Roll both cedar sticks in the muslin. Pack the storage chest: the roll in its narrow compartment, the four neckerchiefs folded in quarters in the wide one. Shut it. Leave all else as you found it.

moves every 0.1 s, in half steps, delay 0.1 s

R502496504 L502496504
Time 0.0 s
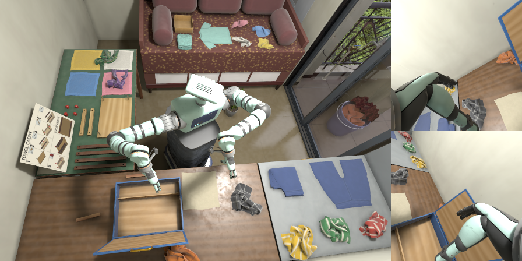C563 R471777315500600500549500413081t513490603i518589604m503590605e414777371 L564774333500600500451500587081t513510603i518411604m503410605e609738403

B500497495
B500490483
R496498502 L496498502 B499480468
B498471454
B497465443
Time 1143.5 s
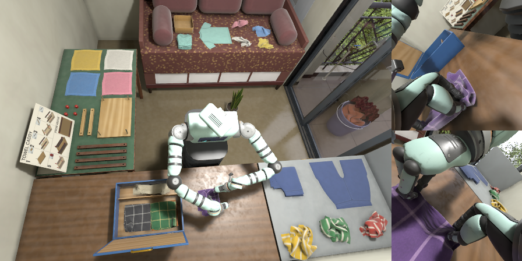C563 R578886300498600499598502521001t511528605i514541605m503541605e495826328 L571886328498600500597502525000t511473605i517461604m504460605e662837359

R490466497 L494466500500502498500
R492466500500502500500 L494466500
R492466502500502498500 L492466500
R492466502502502498500 L492466502500502500500
R492466500 L494466502
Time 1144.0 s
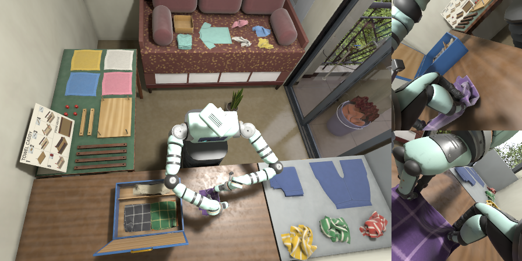C563 R576878300499600500598501520001t511528605i514541605m503541605e492821328 L569877327499600500597501524000t511473605i517461604m504460605e660831357

R494470500500502500500 L496472500
R496476502e496486500 L496476500
R496484502500502498500e498490500 L496482502
R496488502 L498488502
hold
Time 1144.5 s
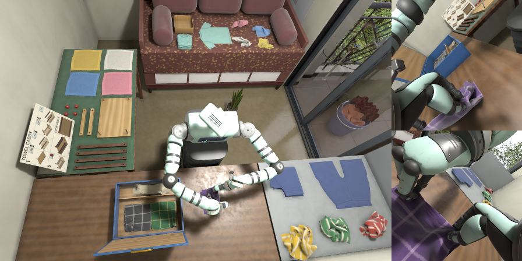C563 R575872299500600500598500518001t511528605i514541605m503541605e490817327 L568871327499600500597501524000t511473605i517461604m504460605e660827355

hold
hold
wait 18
R496490500 L496490500500502500500
R492480500500502500500 L494482500
R490472499 L490474499
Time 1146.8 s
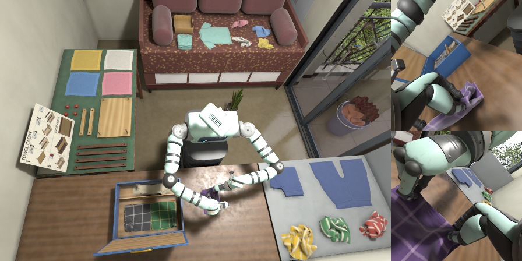C563 R575870299500600500598500518001t511528605i514541605m503541605e489815328 L568870326499600500597501523000t511473605i517461604m504460605e659826355

R486466497500502500500 L488466497500502500500
R484462497500504500500 L488464497
R486464497 L488466497500502500500
R486464497500502500500 L488466497500502500500
R486464497500504500500 L490466497500502500500
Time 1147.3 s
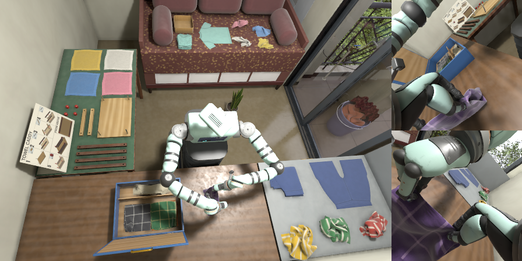C563 R571862298500600500599500515001t511528605i514541605m503541605e486811328 L565863325499600501598501522000t511473605i517461604m504460605e657821353

R488468497 L492470498
R490474499 L492474498500502500500
R492482500500502502500 L494482500
R496488502 L496488500
R498492502
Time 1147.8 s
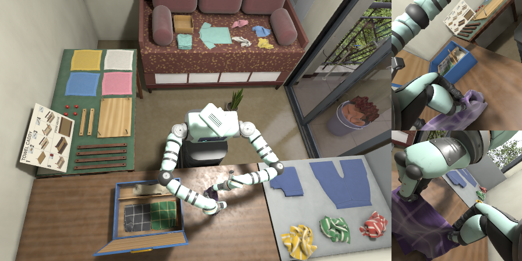C563 R568855297499600500599501513001t511528605i514541605m503541605e483807329 L563856324499600501598500520000t511473605i517461604m504460605e654817351

hold
hold
hold
hold
hold
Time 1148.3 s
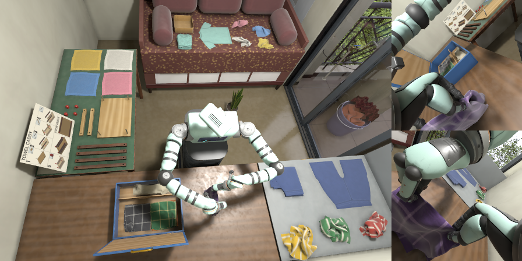C563 R568855297499600500599501513001t511528605i514541605m503541605e483807329 L563855324499600501598501520000t511473605i517461604m504460605e654817351

hold
hold
hold
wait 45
R496488500 L496486500
R492476498500502498500 L494474498
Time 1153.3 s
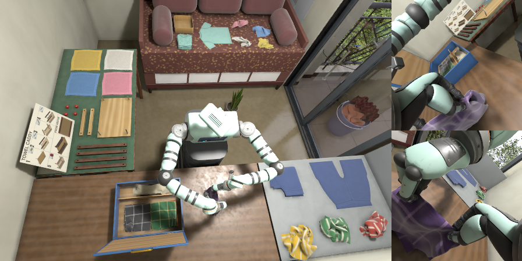C563 R568855297499600500599501513001t511528605i514541605m503541605e483807329 L563855324499600501598501520000t511473605i517461604m504460605e654817351

R486464495 L490464495
R482456493500502500500e496478504 L486456493500502500500
R482452491500504500500e498474504 L484452491
R483452489500504500500 L487450489
R483454489500504500500 L487452489
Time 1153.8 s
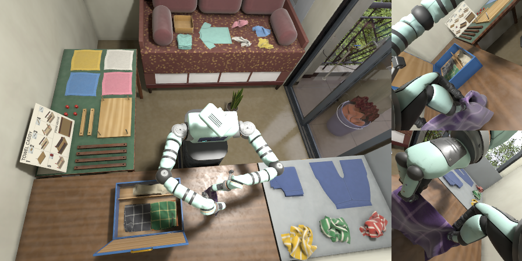C563 R564844294500600500600500510001t511528605i514541605m503541605e481802330 L559844321499600501598500519000t511473605i517461604m504460605e651811349

R481454489500504502500 L485452489498502500500
R479454489500504502500 L483454489
R479454487500504500500 L483456487
R479458487500504500500 L481458485
R477458485500504500500 L481458483500502500500
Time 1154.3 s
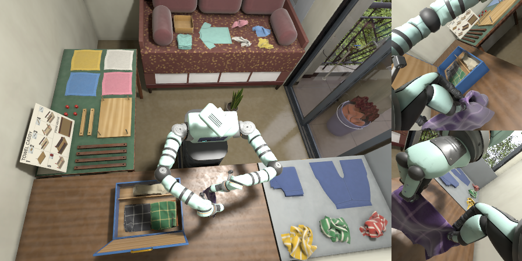C563 R559832290500600500600500506001t511528605i514541605m503541605e479797332 L555832317500600501598500518000t511473605i517461604m504460605e645804346

R475458483500504500500e502500500 L481458483
R477460485500504500500 L481460483
R481466487 L483466487
R485472489498502500500e508504496 L486472491
R490480495e508508494 L492478494
